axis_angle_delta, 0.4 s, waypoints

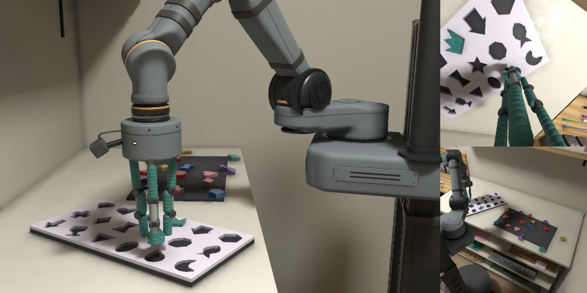R 393 381 885, 0 -1 -100, -99 14 0, 32. Base. Camera 73 1086 1197, 27 -94 -20, -96 -28 0

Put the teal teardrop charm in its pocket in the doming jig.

position: -0.1 0.5 -1.4; rotation: 0.96 -0.10 -0.25 0.7; gripper: 2.3
base: 0.0 0.0 0.0
